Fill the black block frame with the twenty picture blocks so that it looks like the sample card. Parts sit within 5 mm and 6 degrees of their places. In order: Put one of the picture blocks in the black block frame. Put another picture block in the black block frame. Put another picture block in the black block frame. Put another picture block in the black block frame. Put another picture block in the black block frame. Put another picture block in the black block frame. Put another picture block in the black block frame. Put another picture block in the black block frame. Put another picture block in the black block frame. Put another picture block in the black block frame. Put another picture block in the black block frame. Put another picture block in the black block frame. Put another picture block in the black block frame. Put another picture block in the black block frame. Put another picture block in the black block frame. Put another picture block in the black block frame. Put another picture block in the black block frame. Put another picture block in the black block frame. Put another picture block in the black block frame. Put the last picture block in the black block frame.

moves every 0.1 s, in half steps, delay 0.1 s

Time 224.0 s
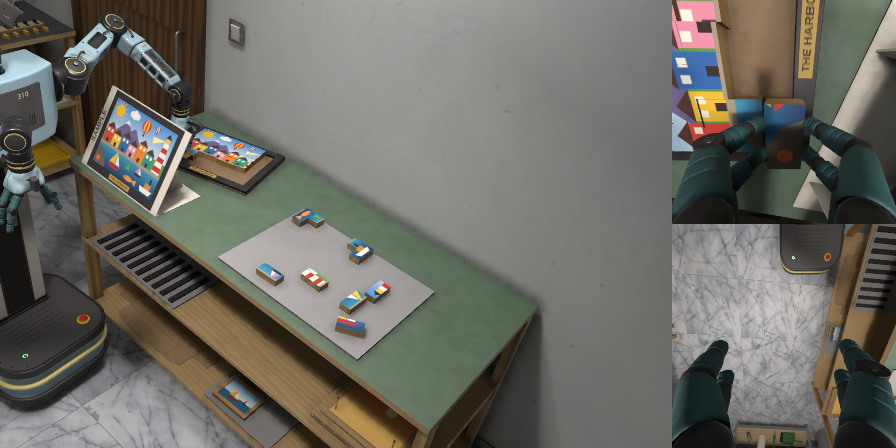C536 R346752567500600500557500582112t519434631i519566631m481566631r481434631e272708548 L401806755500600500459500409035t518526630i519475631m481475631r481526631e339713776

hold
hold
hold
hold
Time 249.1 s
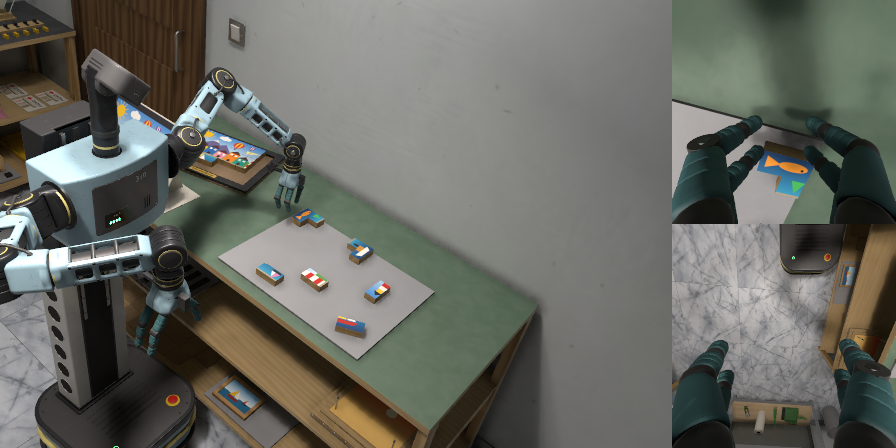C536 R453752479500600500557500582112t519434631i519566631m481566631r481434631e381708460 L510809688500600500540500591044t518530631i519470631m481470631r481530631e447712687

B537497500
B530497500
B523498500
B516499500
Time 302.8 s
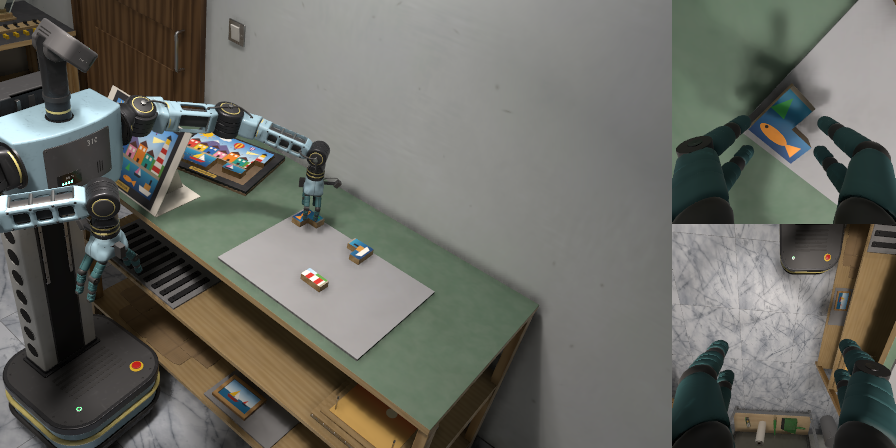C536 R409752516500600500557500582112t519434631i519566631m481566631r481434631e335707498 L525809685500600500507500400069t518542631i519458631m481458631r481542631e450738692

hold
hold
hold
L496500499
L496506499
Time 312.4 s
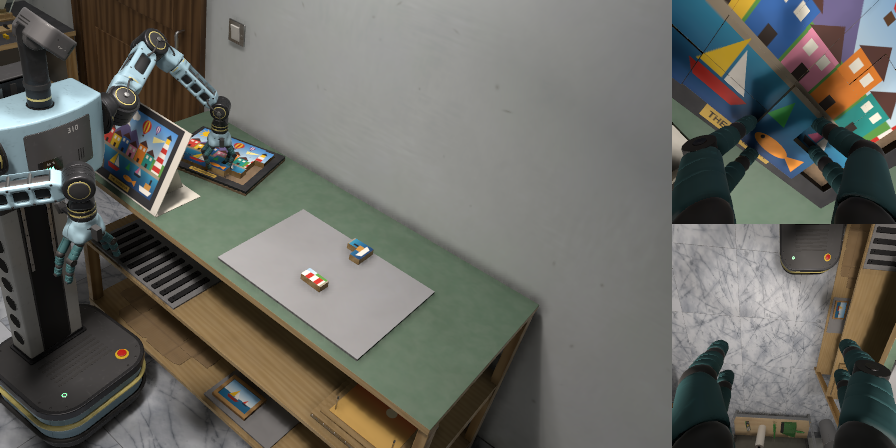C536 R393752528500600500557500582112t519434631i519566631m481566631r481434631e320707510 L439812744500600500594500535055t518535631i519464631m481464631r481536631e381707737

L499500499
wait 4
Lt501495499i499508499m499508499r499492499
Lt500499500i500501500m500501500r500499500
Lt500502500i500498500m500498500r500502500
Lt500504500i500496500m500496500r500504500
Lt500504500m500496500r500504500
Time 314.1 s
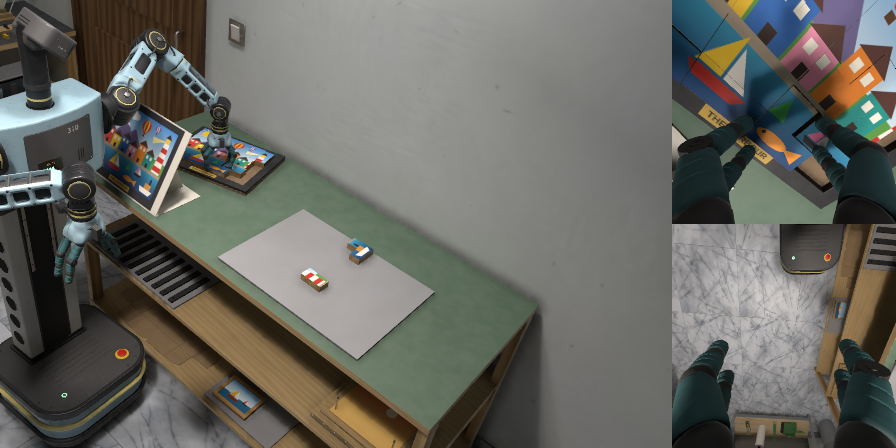C536 R393752528500600500557500582112t519434631i519566631m481566631r481434631e320707510 L439812744500600500594500535064t518540631i519460631m481460631r481541631e381707737

L502478484500498500500r500490500
L509476466500494500500t500495500i500505500m500505500r500495500
L523478437500490500500t500495500i500505500m500505500r500495500
L532480409500486500500t500495500i500505500m500505500r500497500e526496495
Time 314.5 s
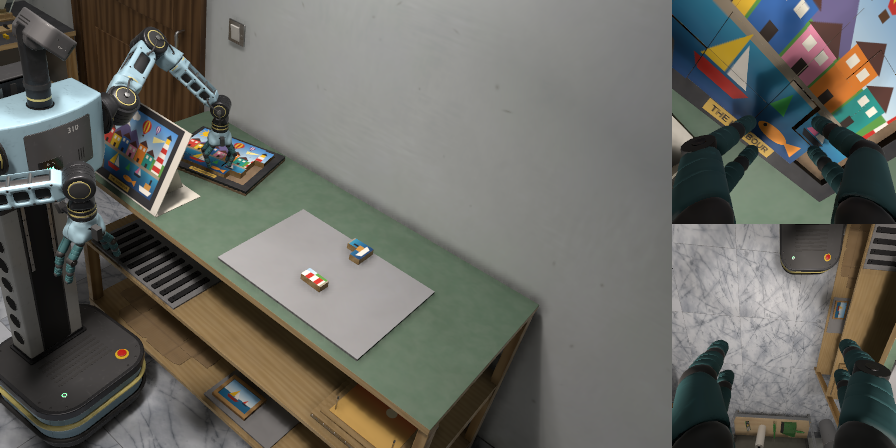C536 R393752528500600500557500582112t519434631i519566631m481566631r481434631e320707510 L440808740500600501593500537054t519534631i519465631m481465631r481534631e381705736

L541484381500480500500t500499500i500501500m500501500r500499500e537502495
L547488361499478499500t500496499i500506499m500506499r500493499
L550492350499476499500t500499500i500501500m500501500r500499500
L552496346499476499500t500496500i500507499m500506499r500494499
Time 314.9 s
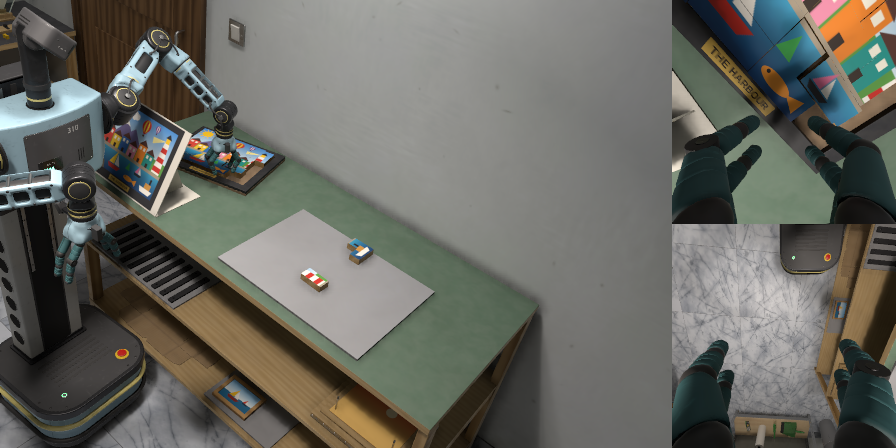C536 R393752528500600500557500582112t519434631i519566631m481566631r481434631e320707510 L447807723500600501589500546046t519531631i519469631m481468631r481530631e389705735

L553498344499474499500t500500501i500501500m500501500r500501500
L553500344499474499500
L553500344499474499500i500498500
L553502344499474499500
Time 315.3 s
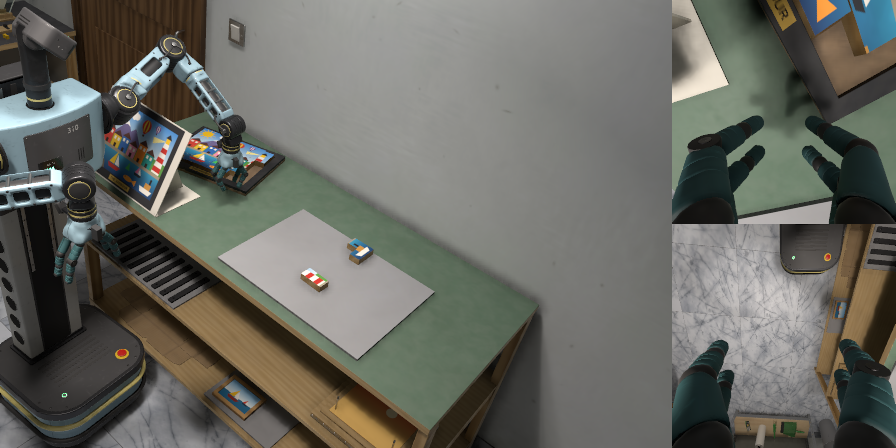C536 R393752528500600500557500582112t519434631i519566631m481566631r481434631e320707510 L456807699500600501582500557043t519530631i519471631m481471631r481529631e402713733

L552504343499474499500
L552506346499474499500m500499500
L547506355499476499500
L542506374499480499500
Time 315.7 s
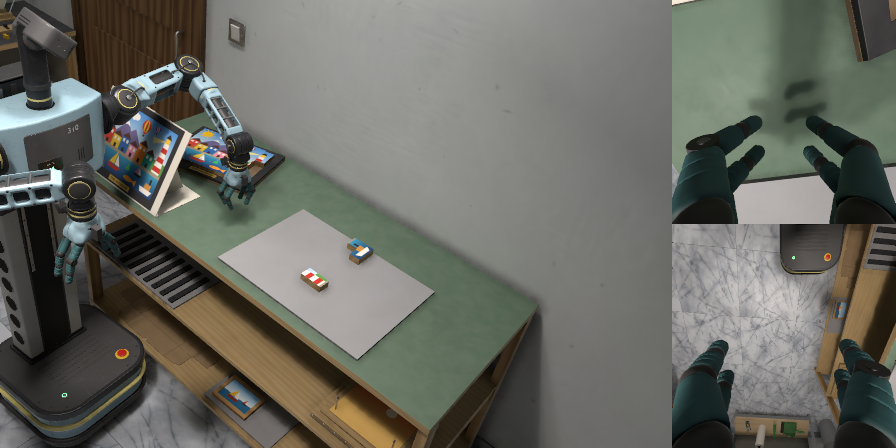C536 R393752528500600500557500582112t519434631i519566631m481566631r481434631e320707510 L464808675499600501573500568045t519530631i519470631m481470631r481530631e417727725

L532508403499484499500
L521510433
R496498501 L509506461499494499500
hold
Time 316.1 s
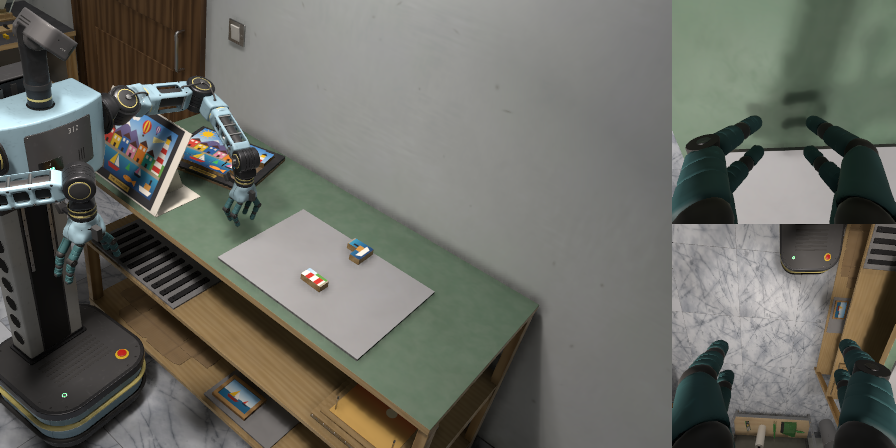C536 R393752528500600500557500582112t519434631i519566631m481566631r481434631e319707510 L470809660499600501567500574045t519530631i519470631m481470631r481530631e424735718

L499500493
hold
hold
hold
hold
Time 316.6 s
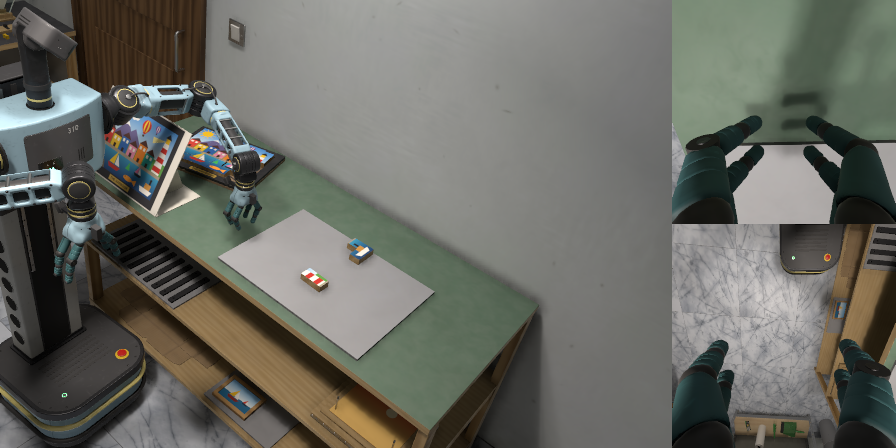C536 R393752528500600500557500582112t519434631i519566631m481566631r481434631e319707510 L470809659500600500567500574045t519530631i519470631m481470631r481530631e425736717

L499500501
L500500503
hold
hold
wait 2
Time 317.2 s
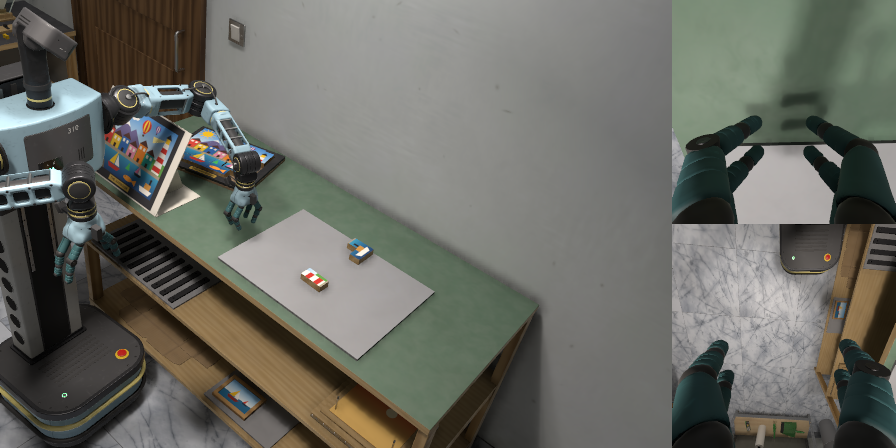C536 R393752528500600500557500582112t519434631i519566631m481566631r481434631e319707510 L471810659500600500567500574045t519530631i519470631m481470631r481530631e425736717

L497498500 B502500500
B508499500
B516499500
B525498500
B534497500
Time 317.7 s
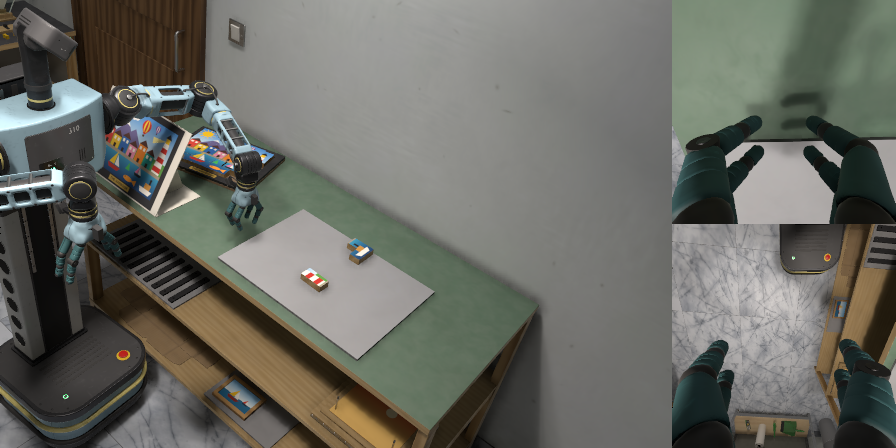C536 R396752526500600500557500582112t519434631i519566631m481566631r481434631e324707506 L473809657500600500567500574045t519530631i519470631m481470631r481530631e429736713

B541497500
B547496499
B552496499
B556495499
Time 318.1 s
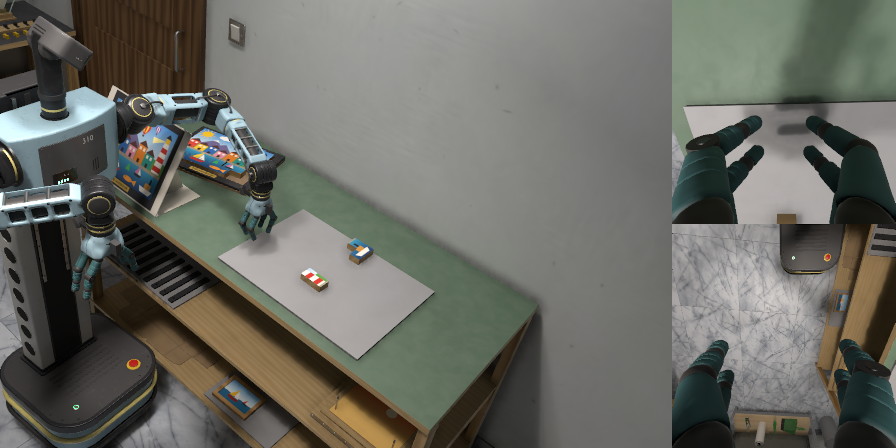C536 R410752514500600500557500582112t519434631i519566631m481566631r481434631e339707494 L488810645500600500567500574045t519530631i519470631m481470631r481530631e444736701

B558496500
B559495500
B559495499
B557495499
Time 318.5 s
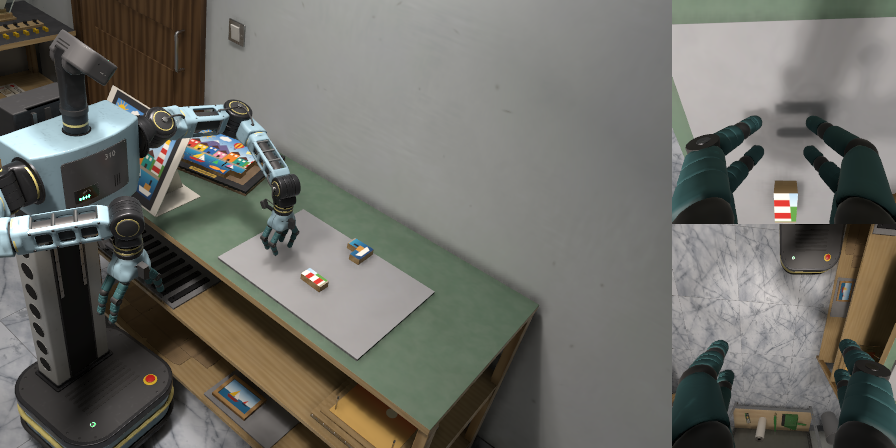C536 R429752498500600500557500582112t519434631i519566631m481566631r481434631e358707478 L507810629500600500567500574045t519530631i519470631m481470631r481530631e463736685

B553496499
B548496500
B543497500
B536497500
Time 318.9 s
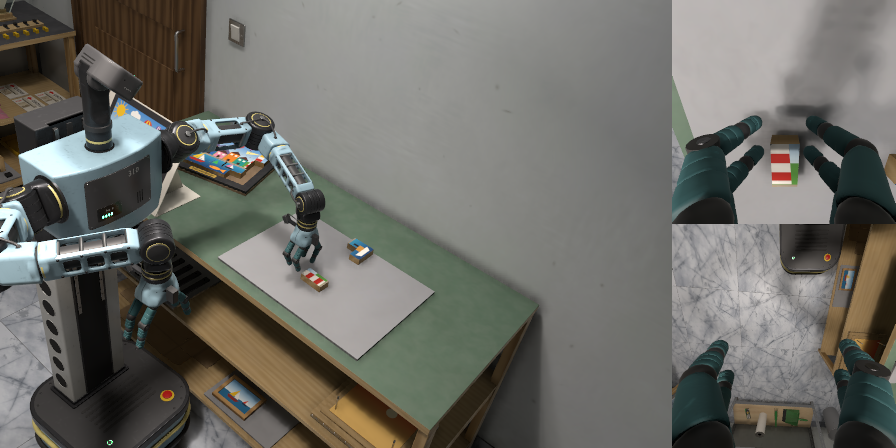C536 R446752484500600500557500582112t519434631i519566631m481566631r481434631e373707465 L524810615500600500567500574045t519530631i519470631m481470631r481530631e479736672

B528498499
B519498500
B510499500
hold
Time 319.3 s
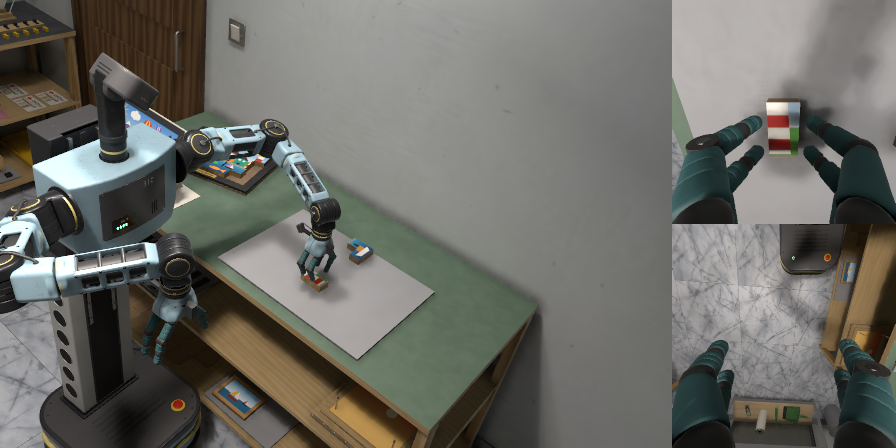C536 R454752477499600500557500582112t519434631i519566631m481566631r481434631e380707459 L532810608500600500567500574045t519530631i519470631m481470631r481530631e486736667

hold
hold
hold
hold
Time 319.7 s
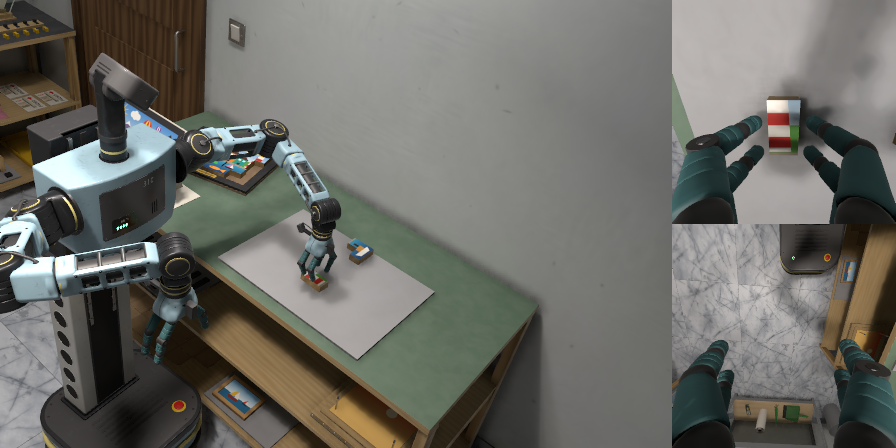C536 R454752478500600500557500582112t519434631i519566631m481566631r481434631e380707459 L531809608500600500567500574045t519530631i519470631m481470631r481530631e486736666

hold
hold
hold
L497500500
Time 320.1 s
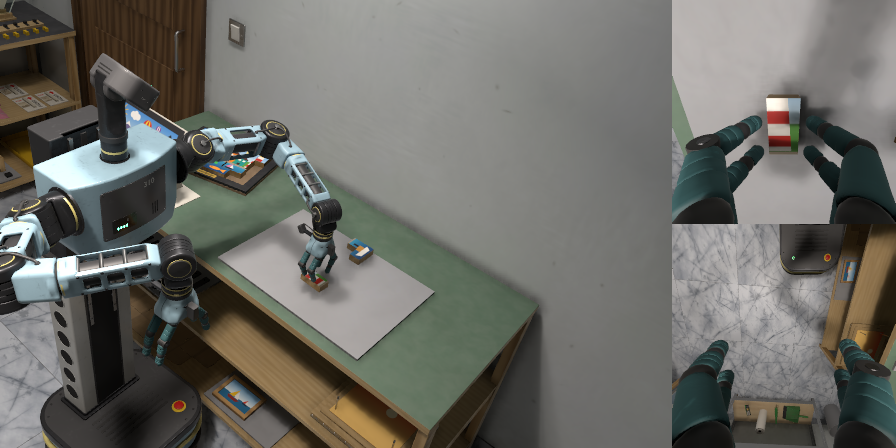C536 R454752477500600500557500582112t519434631i519566631m481566631r481434631e380707459 L532810608500600500567500574045t519530631i519470631m481470631r481530631e486736666

L499506499
L499512499
L499514499500498500500
L497514500
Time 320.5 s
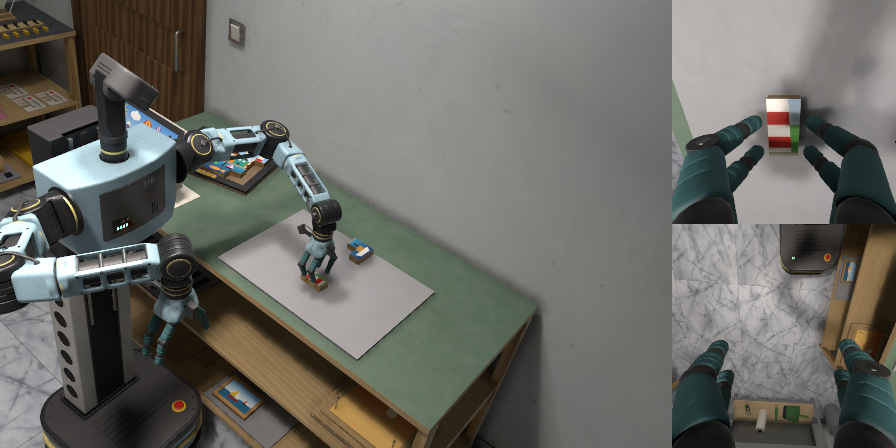C536 R454752477500600500557500582112t519434631i519566631m481566631r481434631e380707459 L532811607500600500567500574045t519530631i519470631m481470631r481530631e486737666

L497514500
L497514500
L497514500
L497514500
